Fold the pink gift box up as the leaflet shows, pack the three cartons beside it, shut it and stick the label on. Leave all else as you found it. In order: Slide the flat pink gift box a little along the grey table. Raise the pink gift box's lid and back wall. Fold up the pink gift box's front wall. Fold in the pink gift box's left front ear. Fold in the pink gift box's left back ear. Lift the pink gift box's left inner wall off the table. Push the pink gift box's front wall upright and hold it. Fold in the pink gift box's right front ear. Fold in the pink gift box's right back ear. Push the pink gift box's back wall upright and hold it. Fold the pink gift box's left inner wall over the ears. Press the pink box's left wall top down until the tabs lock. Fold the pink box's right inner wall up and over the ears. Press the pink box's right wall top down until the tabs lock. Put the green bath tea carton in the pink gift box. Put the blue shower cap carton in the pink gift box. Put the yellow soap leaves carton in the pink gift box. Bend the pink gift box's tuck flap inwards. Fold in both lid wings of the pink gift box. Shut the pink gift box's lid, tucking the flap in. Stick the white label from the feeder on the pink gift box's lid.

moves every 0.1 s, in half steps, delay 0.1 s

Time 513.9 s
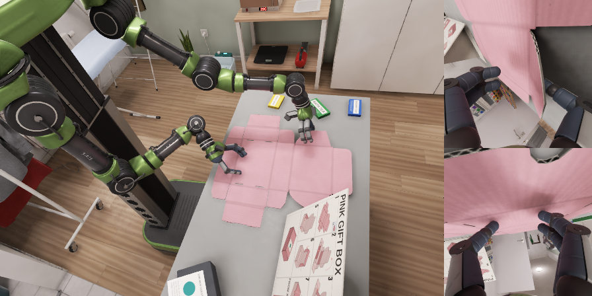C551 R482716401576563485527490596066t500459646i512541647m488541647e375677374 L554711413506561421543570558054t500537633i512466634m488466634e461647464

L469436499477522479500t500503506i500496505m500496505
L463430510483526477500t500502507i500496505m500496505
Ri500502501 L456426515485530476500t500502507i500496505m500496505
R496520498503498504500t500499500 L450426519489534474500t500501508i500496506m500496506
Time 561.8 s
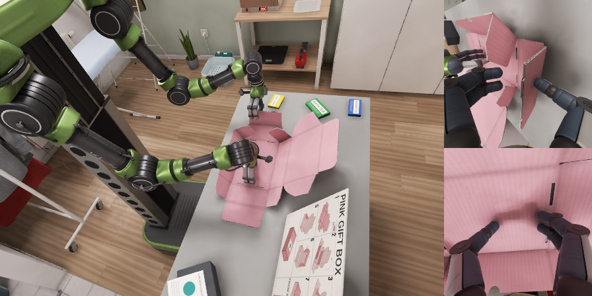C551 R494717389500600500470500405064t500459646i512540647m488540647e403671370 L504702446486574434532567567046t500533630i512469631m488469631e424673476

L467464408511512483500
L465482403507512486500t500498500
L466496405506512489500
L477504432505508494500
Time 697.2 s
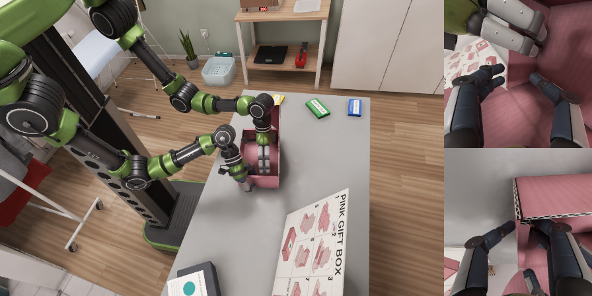C551 R493713375535594502509494599009t500488642i512515645m488513646e392675374 L506703381492555417507583555041t500528644i512470646m488470646e433667457

R480450499508500502500t500487502i500511501m500513501 L500454525503500495500t500496500i500504500m500503500
R477440497514500503500t500490503i500506501m500508501 L504450540504502493500t500503501i500501500m500500501
R479432493522502500500t500489503i500509501m500510501 L504444552505508491500
R483428489530502498500m500505500 L502436557504512488500t500505501i500498500m500498500
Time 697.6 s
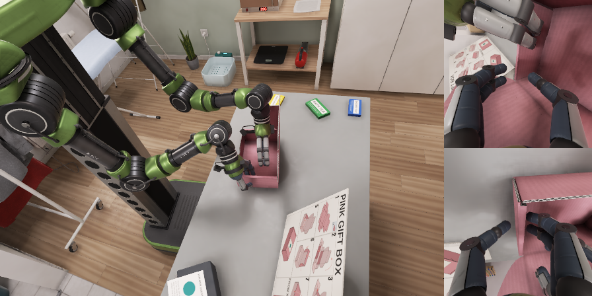C551 R490705374534594508510488599027t500478644i512521646m488522647e391675374 L507694386493557418510582556036t500526645i512473646m488473646e433667458

R491432479544504494500t500496501 L498426555501520480500m500498500
R498436470553508489500 L492416550499530472500t500503500i500496500m500497500
R504444462562516485500 L488412541497538467500
R506452458566526483500t500499500 L484412535494540463500t500503500i500496500m500497500
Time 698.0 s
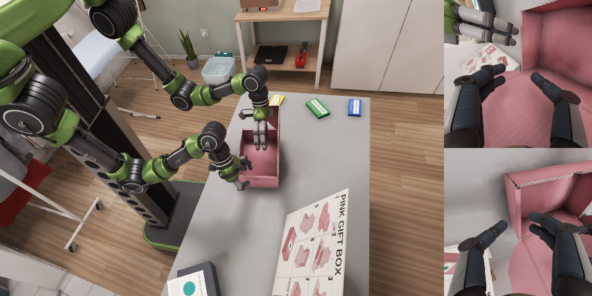C551 R489693371539587530512463592035t500474646i512526646m488526647e391675371 L506682395490559420527579555043t500531645i512471646m488471647e433667461

R505464460567536483500 L482420529495540466500
R503472463564544486500 L482430529494538468500t500503500i500497500m500497500
R500480470560550489500 L483438527494536472500
R496484473556556493500 L487444529495532475500t500503500i500497500m500497500
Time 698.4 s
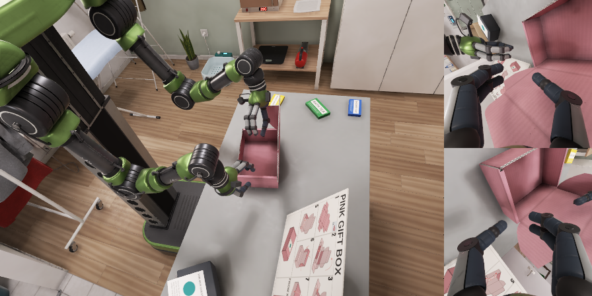C551 R491687365555567550524430567036t500473646i512526646m488526646e389675366 L504668400484559421554572543048t500533645i512468646m488468647e434667462

R494486477553560498500 L490452531494528477500i500498500
R494488477551562502500 L492458532495524479500t500503500i500497500m500497500
R493490478549562505500 L494468533494520481500
R492492480547564509500 L495472536495514484500t500503500i500497500m500497500
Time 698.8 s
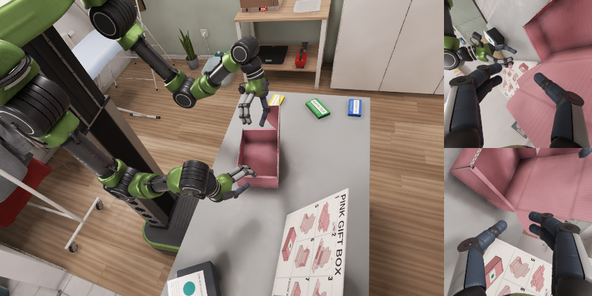C551 R491684360573551546541414531036t500473646i512526646m488526646e384676365 L502660405479560423569565531054t500536645i512465646m488466647e435667464

R491492482548564512500 L495478536497510485500t500502500
R490492485545560513500 L498482535498506486500
R491496491531542510500 L499488524
R494498495 L498494512500502496500
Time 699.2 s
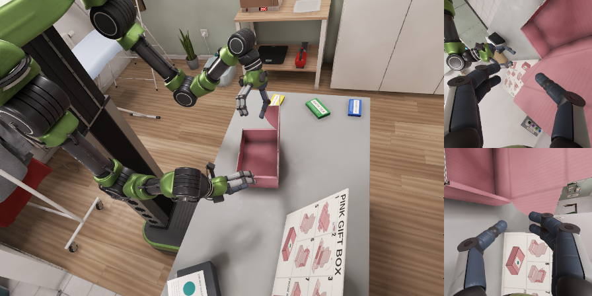C551 R490683357584546530550414490036t500473646i512526646m488526646e379677366 L502657411480560423577559526058t500538645i512463646m488463647e435667466

hold
hold
hold
L497498501
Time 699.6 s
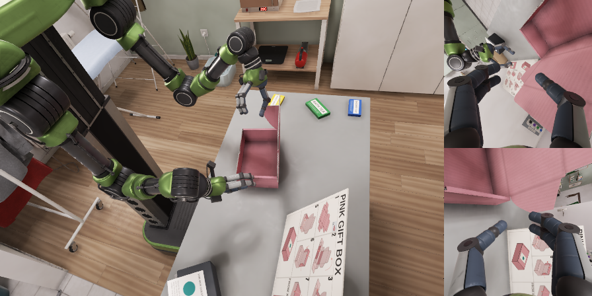C551 R490683357585546527551416484036t500473646i512526646m488526646e378677367 L502657412480561423577558525058t500538645i512463646m488463647e435667467

hold
R497498501
L497498501
R497498501
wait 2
R493496496515522506500 L498494512500502496500t500501500i500499500m500498500
R488494489530544511500 L500490525503502490500t500503500i500497500m500497500
R482494486543560518500 L504488536505502487500
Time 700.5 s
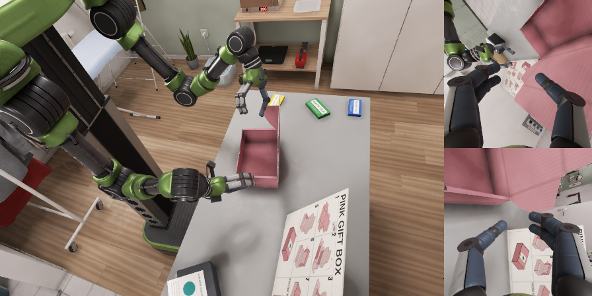C551 R489682356585546526551416481036t500473646i512526646m488526646e377677367 L502656412480561423578558525058t500538645i512463646m488463647e435667467

R481494485545562521500 L506490539507500488500t500503500i500497500m500497500
R480494487544562523500 L511492540507500488500
R478494486543562525500 L514492537508500489500t500503500i500497500m500497500
R474494489542562527500 L517494536511500488500t500502500
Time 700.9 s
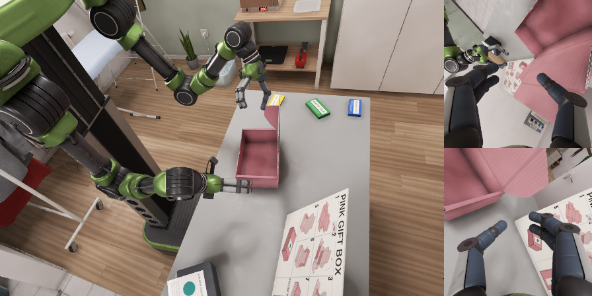C551 R487682353585552508547431444036t500473646i512526646m488526646e375677368 L503655418484564425582551526064t500541645i512460646m488460647e435668469

R473492488541564529500 L521494538513498489500t500503500i500497500m500497500
R469492490539564529500 L522498539512498490500
R466492491539564529500 L525498538512496490500t500503500i500497500m500497500
R461492493536564530500 L530502538514496491500
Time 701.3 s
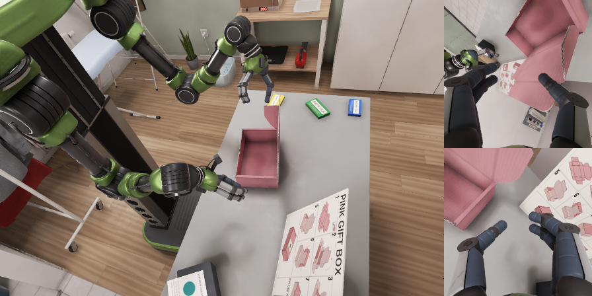C551 R482681351575565491529455416036t500473646i512526646m488526646e375677368 L507654425489570429585544530070t500544645i512457646m488457647e437667470

R458492494536566530500 L534504538514496491500t500503500i500497500m500497500
R455492495533566531500 L538506536514496491500
R453492495533566531500 L540508535514496491500t500503500i500497500m500497500
R452492497532568530500 L543510534515496490500
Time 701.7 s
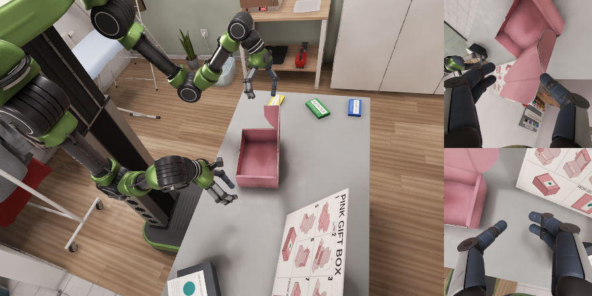C551 R475680349557580481500478403036t500473646i512526646m488526646e375677368 L513655431494575435586537535075t500547645i512455646m488455647e439666471

R450492496530568529500 L546512533515496488500t500503500i500497500m500497500
R451492499528570528500 L549514532515496488500
R451492499526570527500 L549514532516498486500t500503500i500497500m500497500
R450492501526572527500 L551514531515498485500
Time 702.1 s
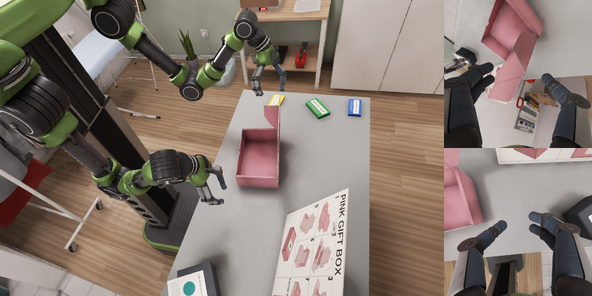C551 R467679349533592479464492407036t500473646i512526646m488526646e376677367 L521657437500581442587529540080t500550645i512452646m488452647e442664471

R450492501525572525500 L551516531516498483500t500503500i500497500m500497500
R450492501524574524500 L552516530517498484500
R450492501523574521500 L552514530517498484500t500503500i500497500m500497500
R451492503521576520500 L552514530517498484500t500502500
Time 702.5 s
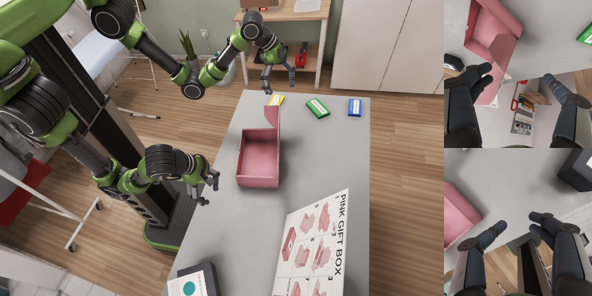C551 R458678349510598484429496429036t500473646i512526646m488526646e377677367 L530660443508586449589517542086t500552645i512449646m488449647e443663472

R452492504521576520500 L552514530517498484500
R452494506520576517500 L550516529517498484500
R454494505517572516500 L549514528517498484500
R467496503511552510500 L533510519513500489500
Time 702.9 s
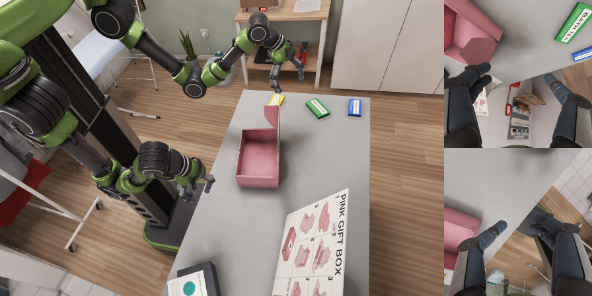C551 R450677349494600496406493466036t500473646i512526646m488526646e376677368 L540663448515590458589505544089t500554645i512448646m488448647e445662472

hold
L503500504
hold
hold
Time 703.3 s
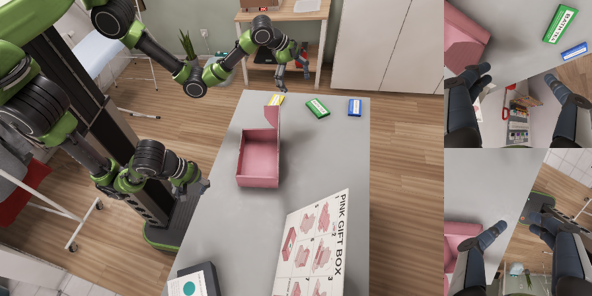C551 R446677350490599503401490488036t500473646i512526646m488526646e374677368 L544665451520591463590499544089t500554645i512448646m488448647e446661472

hold
hold
L498498499
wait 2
B501503499
B505513495
B512527489
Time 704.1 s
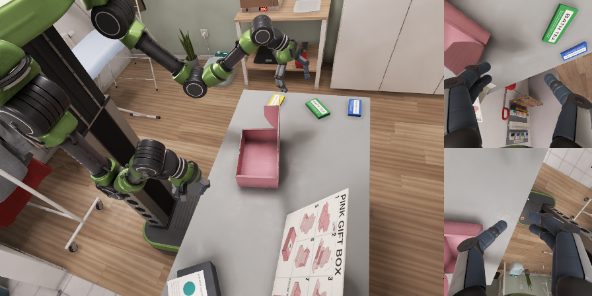C551 R446677350490599503401490488036t500473646i512526646m488526646e374677368 L545664450520591463590498544089t500554645i512448646m488448647e446661472

R503498508 B518541484
B522550480
B524555479
R500498504500500500500 B524556478
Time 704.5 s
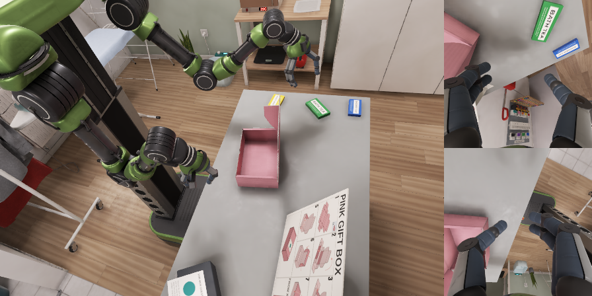C551 R454677362490599503401490493036t500473646i512526646m488526646e382677381 L557665457518591462592499540089t500554645i512447646m488448647e458661481

B522551480
L490494493501500498500 B518542483
B513530488
B507516493
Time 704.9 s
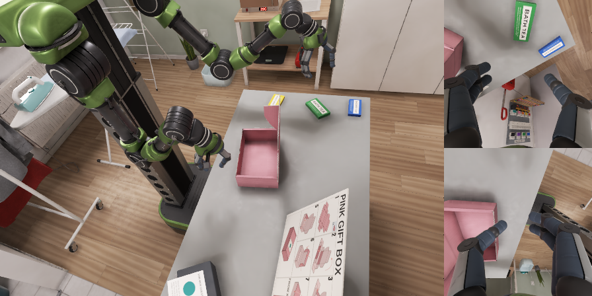C551 R464676375490599504401490498036t500473646i512526646m488526646e393677399 L572665465516591461594499535089t500554645i512447646m488448647e474661494

R492500494
hold
hold
hold
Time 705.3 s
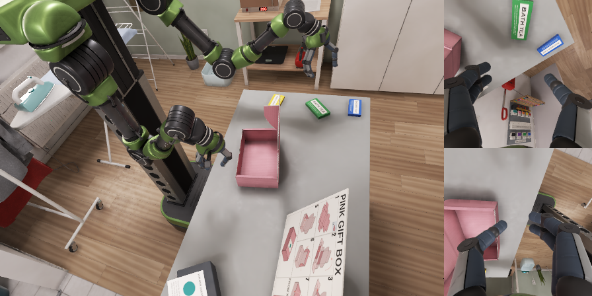C551 R463677375490599504400490499036t500473646i512526646m488526646e394677402 L573664464516591462594498534089t500554645i512447646m488448647e477662496

hold
hold
L501500503
hold
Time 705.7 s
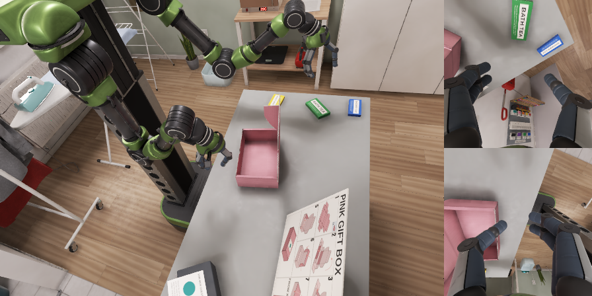C551 R464677376490599504401490499036t500473646i512526646m488526646e395677402 L573665465516591461594498534089t500554645i512447646m488448647e477662496

hold
R496500498
R498508499e503510499 L497508501e503508499
R499524502e503526499 L499524502e503524499
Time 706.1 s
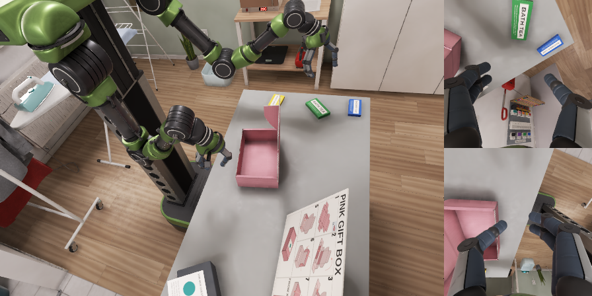C551 R464677376490599504400490499036t500473646i512526646m488526646e395677402 L573664464516591462594498534089t500554645i512447646m488448647e477662496

R499544502e500542500 L499544502e500542500
R499558502e495552502 L497558501e497552501
R498564499e494554503 L498562499e496556500
R497560501e496554503 L498560499e497554501
